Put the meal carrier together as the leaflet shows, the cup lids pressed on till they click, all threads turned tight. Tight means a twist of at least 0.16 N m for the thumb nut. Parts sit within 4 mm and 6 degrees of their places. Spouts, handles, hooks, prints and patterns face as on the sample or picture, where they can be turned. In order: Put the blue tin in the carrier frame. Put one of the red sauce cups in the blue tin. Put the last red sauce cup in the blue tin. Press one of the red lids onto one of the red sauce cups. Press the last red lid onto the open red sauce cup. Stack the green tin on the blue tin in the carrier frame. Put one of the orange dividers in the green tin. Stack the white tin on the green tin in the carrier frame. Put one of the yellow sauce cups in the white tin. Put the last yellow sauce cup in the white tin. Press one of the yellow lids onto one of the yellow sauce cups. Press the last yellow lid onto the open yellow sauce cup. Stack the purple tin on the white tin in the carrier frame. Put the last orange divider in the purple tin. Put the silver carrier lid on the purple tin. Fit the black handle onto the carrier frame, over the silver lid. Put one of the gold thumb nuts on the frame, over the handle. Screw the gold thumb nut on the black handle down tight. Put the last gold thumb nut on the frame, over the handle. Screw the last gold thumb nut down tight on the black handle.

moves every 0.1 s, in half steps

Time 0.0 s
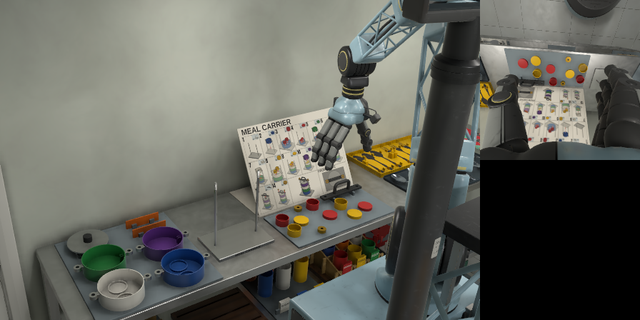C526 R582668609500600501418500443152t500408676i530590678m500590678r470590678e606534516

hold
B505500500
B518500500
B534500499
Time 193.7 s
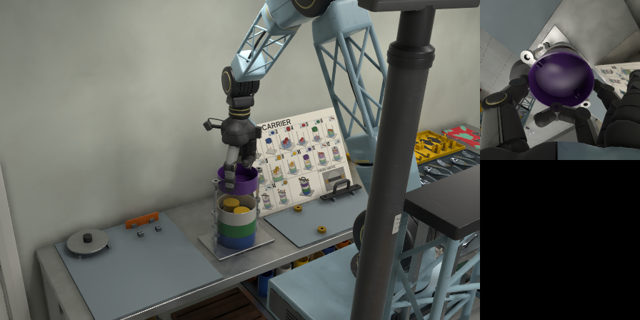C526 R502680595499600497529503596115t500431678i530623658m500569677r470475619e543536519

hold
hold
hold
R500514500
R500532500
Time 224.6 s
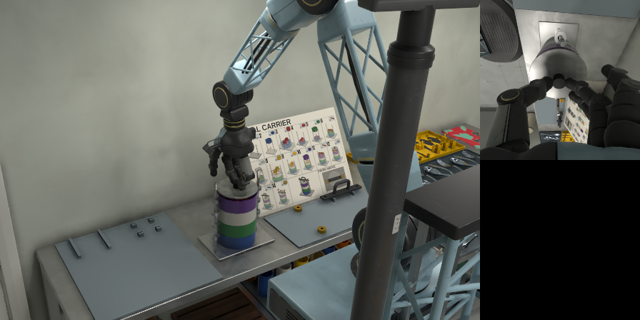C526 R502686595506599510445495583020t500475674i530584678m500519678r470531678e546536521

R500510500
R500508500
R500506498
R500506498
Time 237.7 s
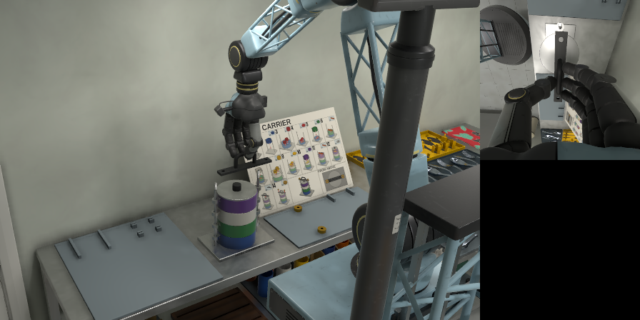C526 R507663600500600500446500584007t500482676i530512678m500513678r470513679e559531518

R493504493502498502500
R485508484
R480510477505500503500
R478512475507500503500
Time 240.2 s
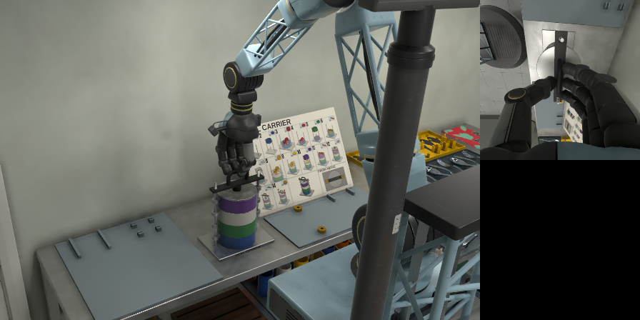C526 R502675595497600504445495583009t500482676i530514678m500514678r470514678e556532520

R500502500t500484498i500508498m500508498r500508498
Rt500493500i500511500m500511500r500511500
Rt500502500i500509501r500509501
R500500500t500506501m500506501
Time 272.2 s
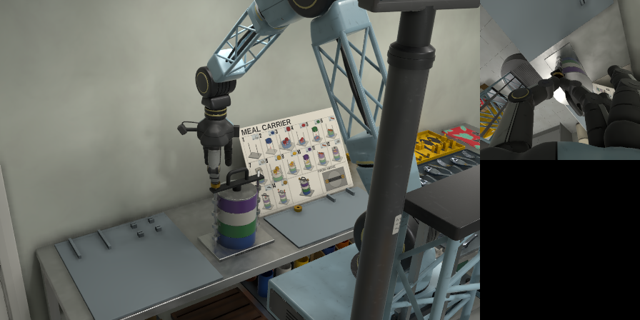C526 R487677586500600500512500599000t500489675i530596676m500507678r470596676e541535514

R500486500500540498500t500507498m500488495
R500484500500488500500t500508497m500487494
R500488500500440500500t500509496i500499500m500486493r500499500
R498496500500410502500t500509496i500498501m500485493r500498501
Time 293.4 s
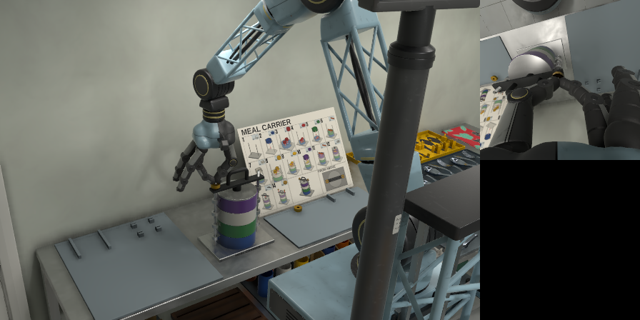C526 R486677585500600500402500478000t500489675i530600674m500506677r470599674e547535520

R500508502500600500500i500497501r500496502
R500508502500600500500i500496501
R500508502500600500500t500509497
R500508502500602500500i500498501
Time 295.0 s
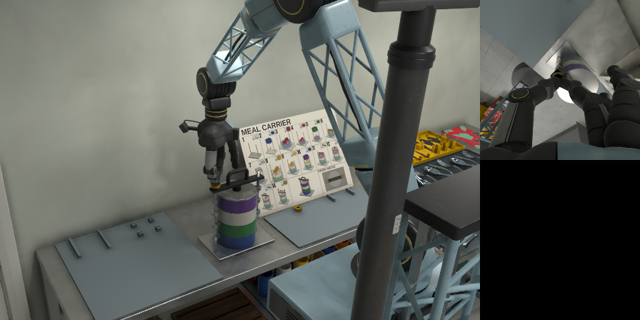C526 R487677586500600500526500597000t500489675i530595676m500507678r470595676e534536510

R500486498500498500500t500501499i500509496m500495497r500508496
R498486498500478500500t500489500i500519489m500510499r500520489e505496493
R498492498500456500500t500482501i500520488m500520500r500519489
R498500500500442500500i500520486m500519501r500516489
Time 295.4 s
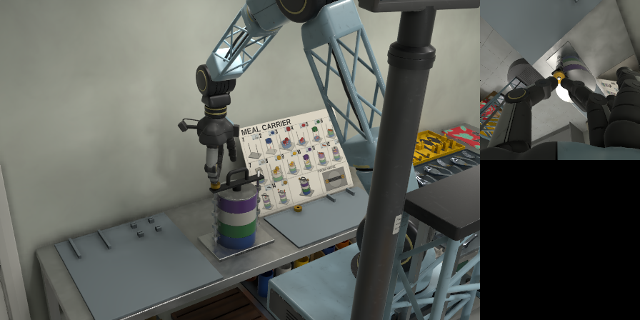C526 R486675586500600500512500599011t500481675i530612667m500515677r470612667e536536509

R498500502500440500500i500513490r500512490
R500498500500440500500t500495500r500509492
R498500498500442500500i500503497
R500500498500442500500
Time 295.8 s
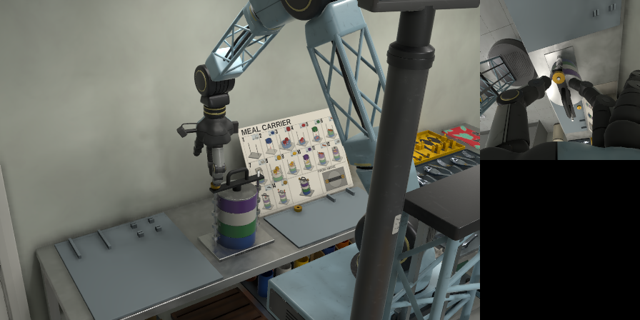C526 R486675586500600500470500595033t500471676i530624658m500527678r470624657e538535511

R500500500500442502500
R500500500500440502500i500503497
R500500498500440500500i500504496
R500506498498440500500
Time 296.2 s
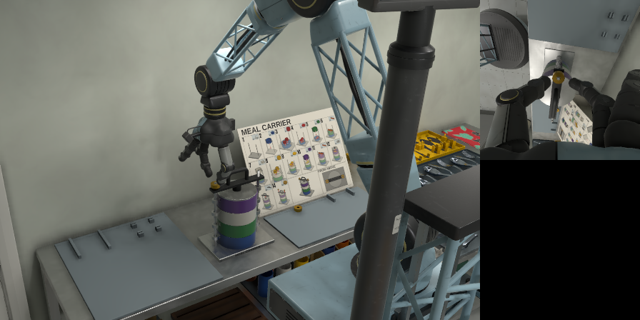C526 R486676585500600500434500575034t500470676i530622660m500527678r470624657e541535513

R500512498498442500500
R500520500500442500500
R500522498500444500500
R500518498500458500500
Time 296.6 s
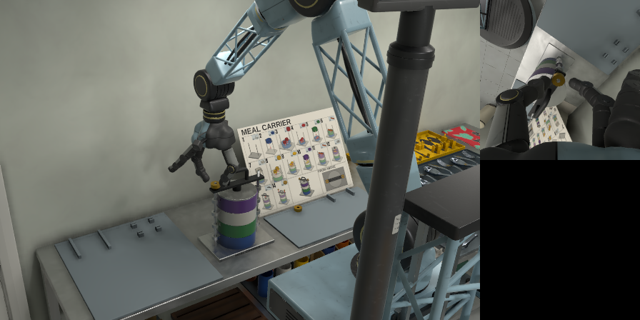C526 R486679585500600500409500542034t500470676i530622660m500527678r470624657e542536517

R502514500500476500500
R500508500500490500500
hold
R500500500
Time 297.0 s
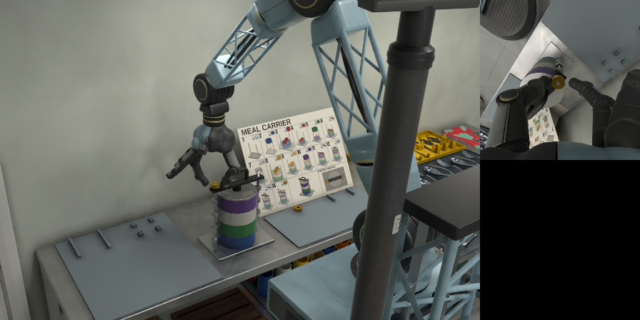C526 R486681585500600500405500532034t500470676i530622660m500527678r470624657e542536518

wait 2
Rt500504500i500503497m500496500
R502502500t500507500m500493500
R502502500500502500500t500510500m500490500
Rt500502499i500503497m500497499r500500501
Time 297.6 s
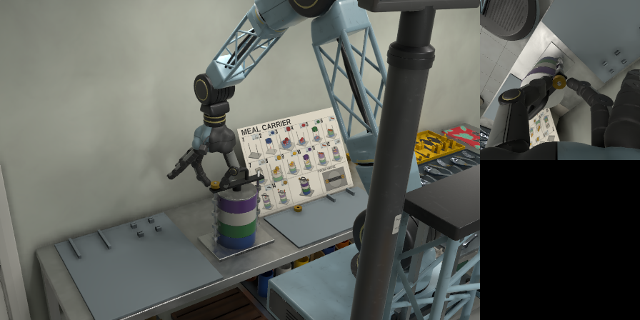C526 R486681585500600500405500532025t500474676i530621660m500522679r470624657e542536518

R498500500500504500500t500507497i500501499m500488495r500497503
R498500500500506500500t500515493i500498502m500477489r500493506
R498500502500514500500t500521491i500494504m500471486r500493506
R500498502500520502500i500493505r500492506
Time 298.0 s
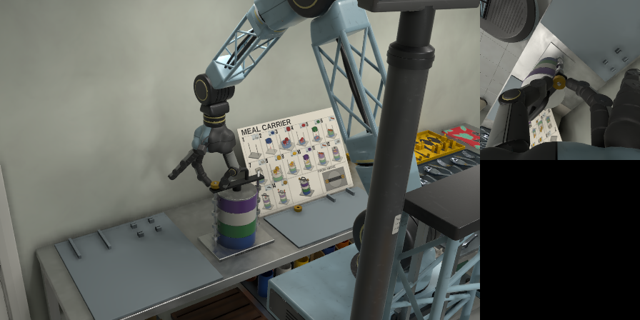C526 R486681585500600500407501537022t500475675i530617663m500520677r470619661e541536518

R500498502500524502500t500522491i500492506m500470486r500492506
R500498502500524500500i500492505r500492506
R498498502500524500500t500521492i500492505r500492505
R498498500500524500500r500492505
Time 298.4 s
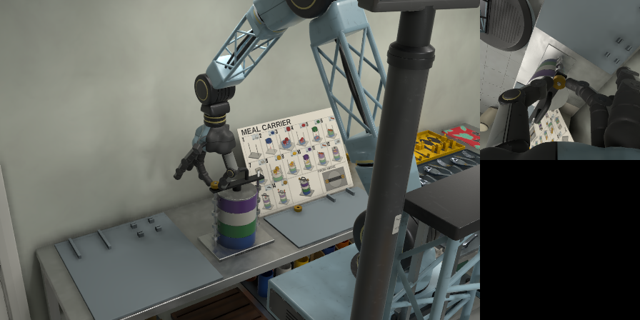C526 R486681585500600500414500552020t500476675i530607671m500519677r470610669e541536517

R498498500500524500500i500494504r500492505
R498498500500524500500i500494503r500492505
R500498502500524500500
R500498502502524500500
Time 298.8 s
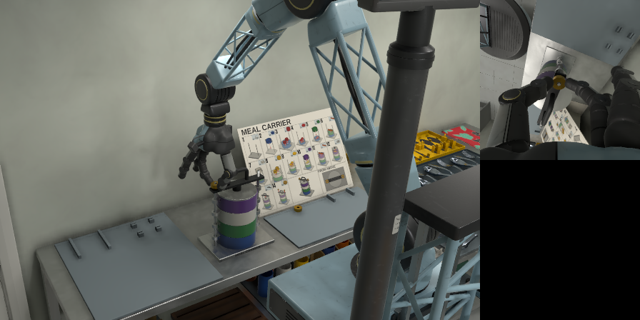C526 R486681585500600500424500565020t500476675i530600674m500519677r470600674e540536517

R500498502502524500500i500497501m500472487
R498498500500524500500i500496502r500499500
R500498500500524500500
R500498502500524500500
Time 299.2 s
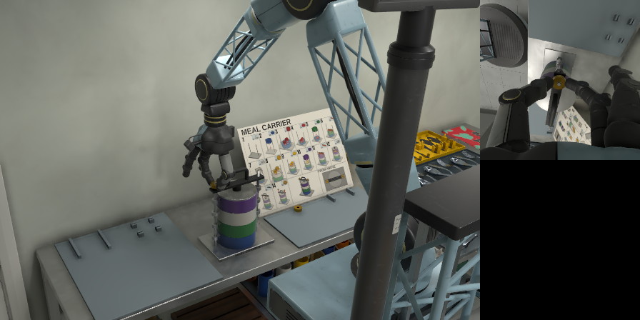C526 R486681585500600500435500576019t500476675i530596676m500519677r470598675e539536515

R500498502500520500500i500498500r500497501
R498498502500514500500
R498498500500510500500
R498498500500508500500
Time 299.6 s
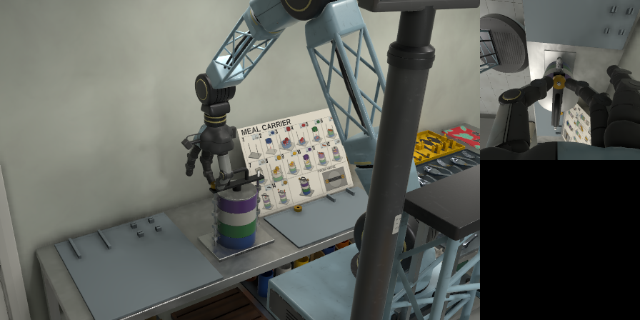C526 R486681585500600500444500583019t500476675i530594676m500518677r470596676e538537515

R500500500500500500500
hold
hold
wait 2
Rt500520492m500473488r500499500
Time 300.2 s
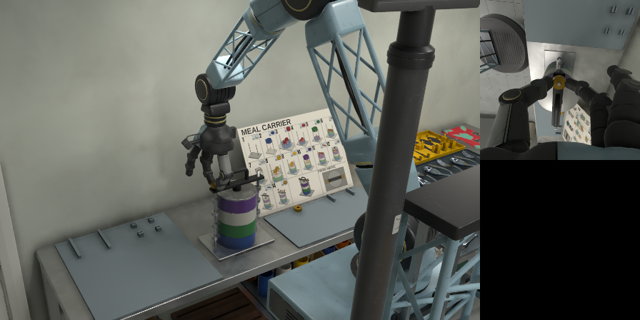C526 R486681585500600500443500582019t500476675i530594676m500519677r470595676e538537515

R500500500500498500500t500510497m500487495
R500500500500494500500t500499500m500499500r500501500
R500500500500490500500m500501500r500501500
R500500500500492500500
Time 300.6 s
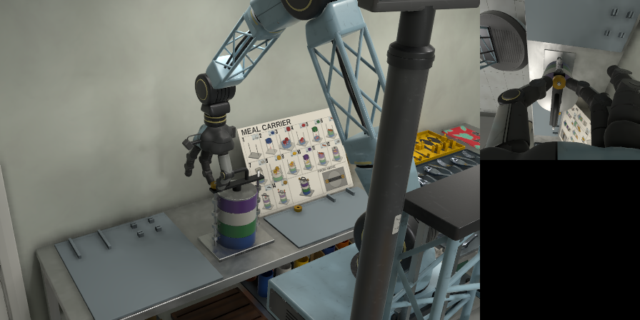C526 R486681585500600500439500579023t500474675i530594676m500521677r470596676e539536515

R500500500500494500500t500499500
Rt500499500i500502499m500501500r500502499
Rt500495500i500506498m500506500r500505497
Rt500492500i500517491m500510500r500516491
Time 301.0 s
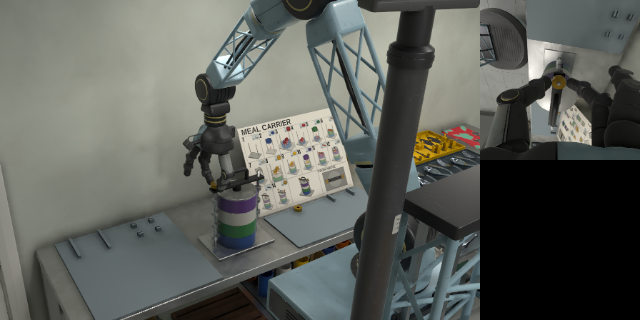C526 R486681585500600500438500578030t500471676i530599674m500524677r470599674e539536515

Ri500520489r500519488
Rt500497500i500518488m500504501r500519487
R500490500i500513490m500501501r500512491
R502472502t500501500i500508493r500508494
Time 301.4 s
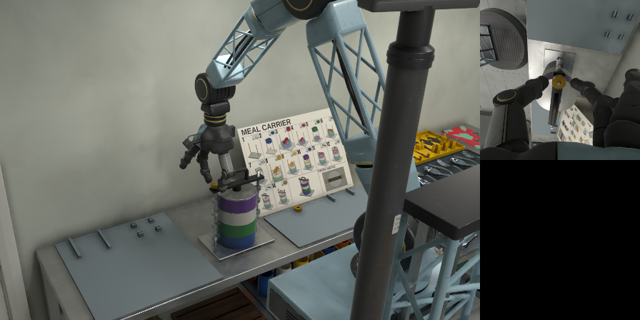C526 R486680585500600500438500578041t500466676i530620661m500530678r470620660e539536515

R508454513i500506495r500505496
R521446529
R530444548
R538446556r500501499
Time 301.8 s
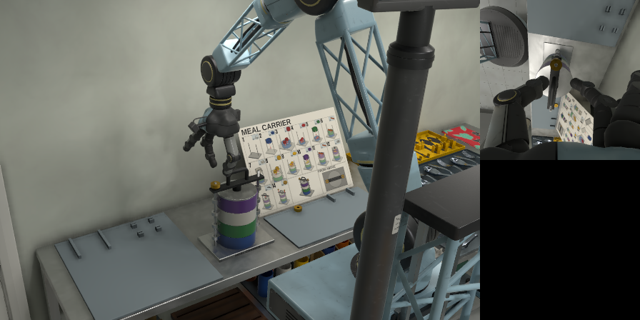C526 R491669592499600500438500578040t500467676i530625657m500530678r470624658e544534514

R543456560
R549470563
R550486558500492500500
R551504548500478500500
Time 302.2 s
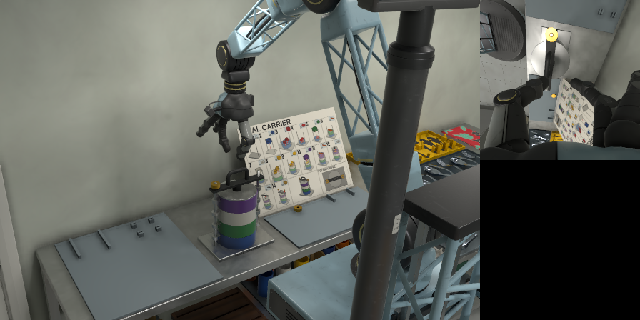C526 R500664604499600500435500576040t500467676i530625657m500530678r470624657e547534517

R547522541500466500500
R549538536500462500500
R553550536500460500500
R556554533500460500500
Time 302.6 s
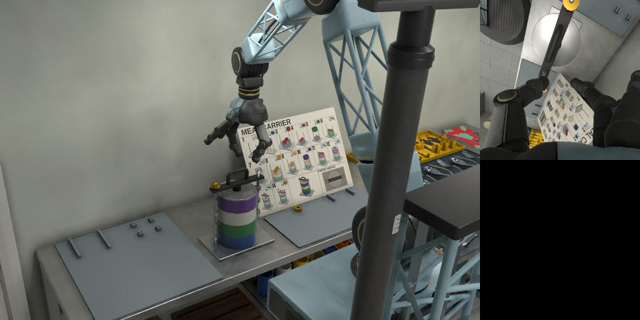C526 R510672611500600499417500556040t500467676i530625657m500530678r470624657e549536524

R556556531500460500500
R554556531502460500500
R554558531502460500500
R554558533500460500500
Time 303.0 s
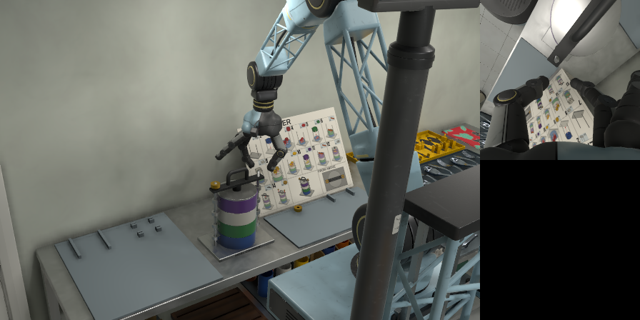C526 R521683618500600500405500530040t500467676i530625657m500530678r470624657e552540533

R554558533500460500500
R554556533500460500500
R554556531502462502500
R554556531500462502500
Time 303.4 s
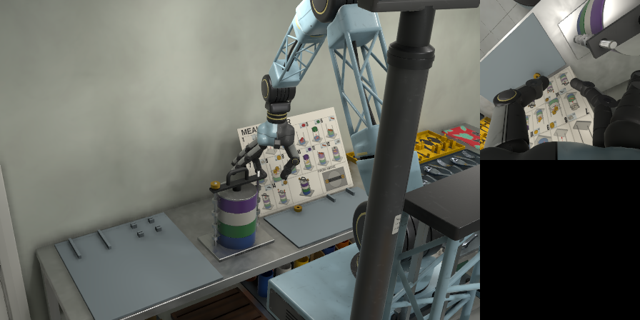C526 R532695624500600500400500503040t500467676i530625657m500530678r470624657e556545544

R556556531500460500500
R554556533500460500500e525530551
R552556532502460500500
R552558532502460502500
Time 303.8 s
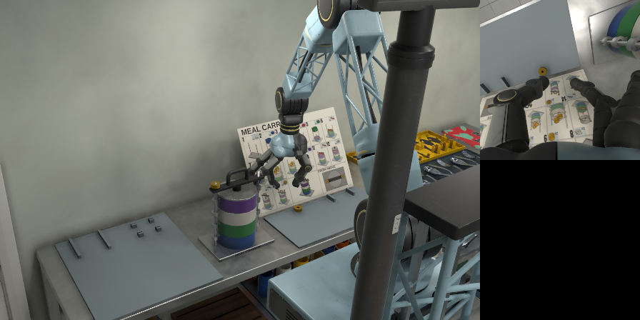C526 R543706631500600500403500475040t500467676i530625657m500530678r470624657e562551555

R550552530502464502500
R545544527500470500500
R534534521500476500500
R525526514500482500500
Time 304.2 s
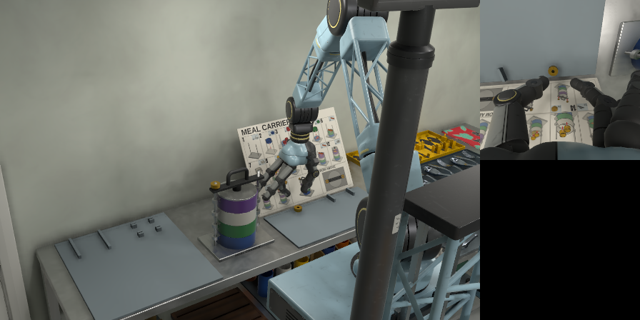C526 R551715636500600499410500456040t500467676i530625657m500530678r470624657e569557563

R520520511502486500500
R515518508502488500500
R509520507502490500500
R509526505500494500500
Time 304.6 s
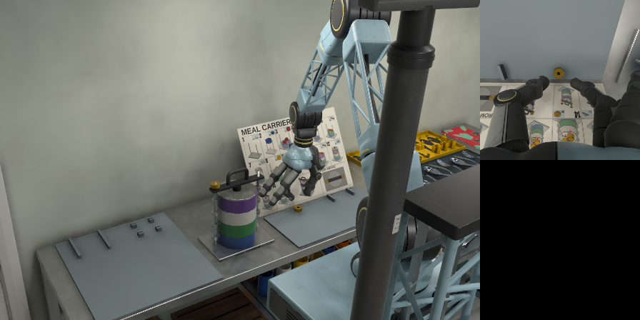C526 R554719638500600500414500449040t500467676i530625657m500530678r470624657e571560566

R505522503
hold
hold
R500500498
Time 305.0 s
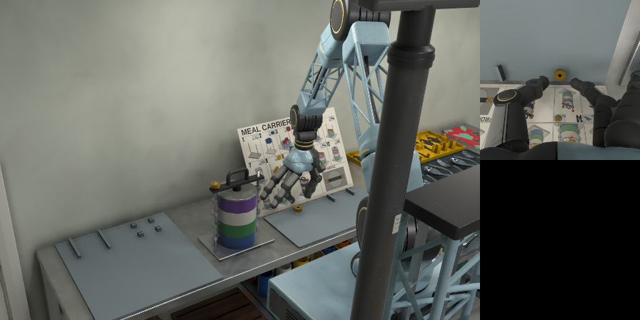C526 R554721638500600500414500448040t500467676i530625657m500530678r470624657e572562568

hold
hold
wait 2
R498510500m500499500
R496520501t500505499i500498502m500491498r500498502
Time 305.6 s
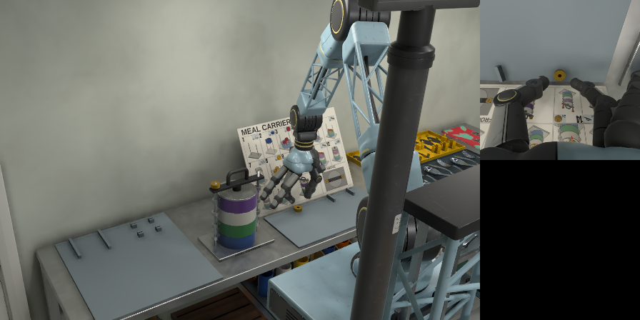C526 R554722638500600500414500448040t500467676i530625657m500530678r470624657e571562569

R496534501t500501500i500500499m500499500r500501500
R496540503t500503500i500499500m500495499r500500501
R498538500t500500501i500501499m500503501r500500499
R500528500
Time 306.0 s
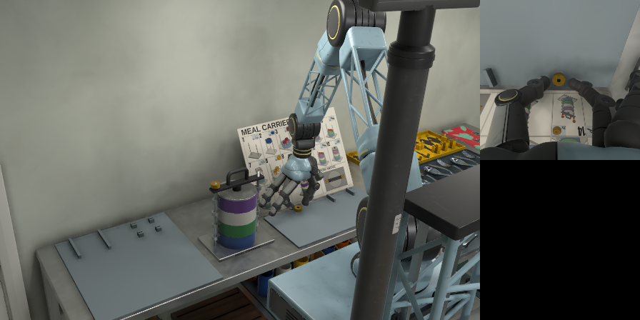C526 R554729638500600500414500448033t500470676i530624657m500525677r470623658e570567573

R500512500r500501499
hold
hold
hold
Rt500504500m500496500
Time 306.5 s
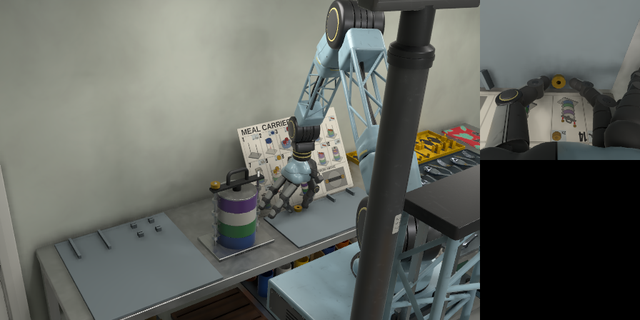C526 R554731638500600500414500448036t500469676i530625657m500528678r470625657e570568573

Rt500508500m500493500
Rt500510500m500490500
Rt500502499m500498499
Rt500502498i500498502m500496498r500498502
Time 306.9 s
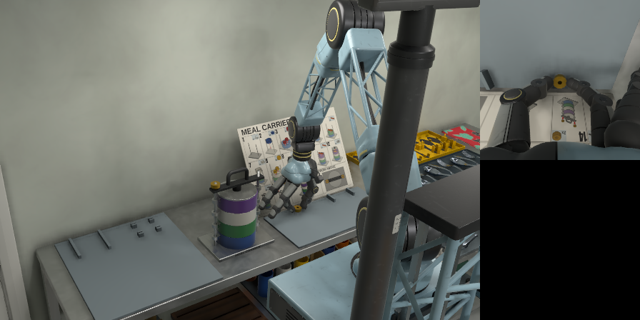C526 R554731638500600500414500448024t500475676i530625657m500522678r470624657e570568573

Rt500505497i500493506m500491496r500493506
Rt500508497i500493506m500487495r500493506
Ri500492506r500492506
Rt500508498i500492506m500488496r500492506
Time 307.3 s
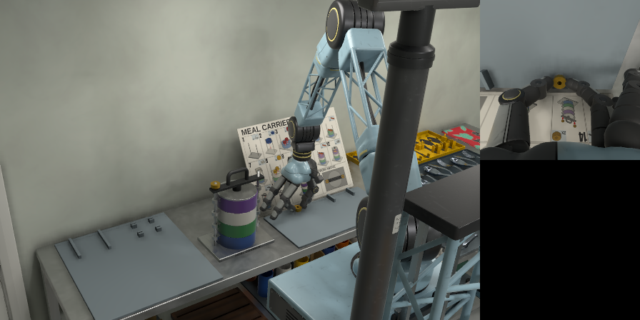C526 R554731638500600500414500448021t500476675i530616664m500520677r470616664e570568573

Ri500492506r500492506
Ri500492505r500492505
Rt500509497i500492505r500492505
Ri500492505r500492505
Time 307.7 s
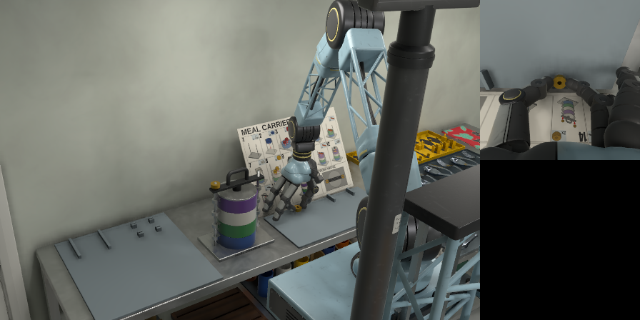C526 R554731638500600500414500448021t500476675i530606671m500520677r470606671e570568573

R500498500i500492505r500492505
R500482500i500493504r500493504
R496460501
R484432503
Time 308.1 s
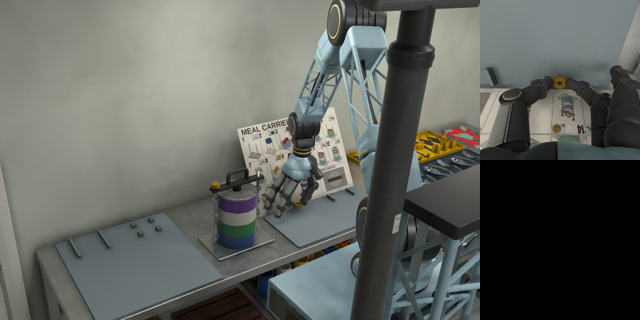C526 R553726638500600500414500448021t500476675i530599675m500520677r470599675e571566572

R468416505e489456457
R454404506e482454452
R448398503i500499500r500498500e479454449
R444396493500508500500
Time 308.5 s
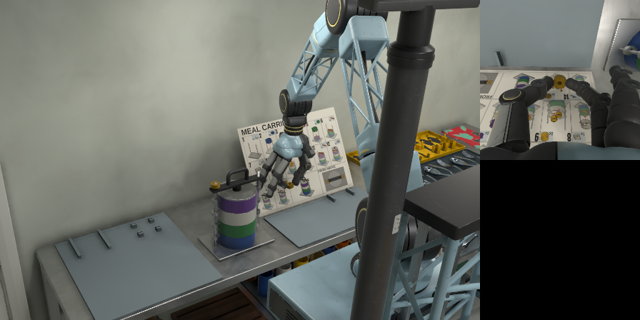C526 R544707639500600500414500449021t500476675i530597675m500520677r470597675e568557562

R445400477500516500500i500499500r500498501
R444406459500526500500i500497501r500498501
R446412446498534500500
R449414440498538500500
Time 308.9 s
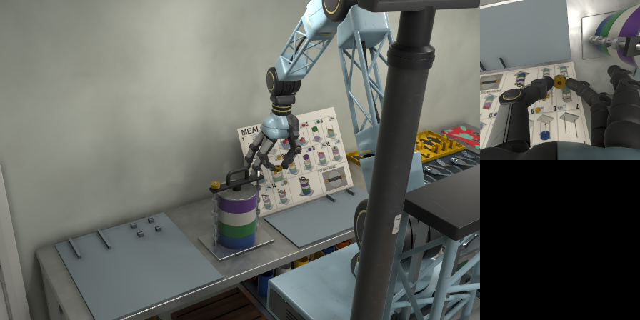C526 R533688630500600500406500466021t500476675i530595676m500520677r470595676e563546548

R449418436498538500500
R451420435500536498500
R451426437500532498500
R453446441498524500500
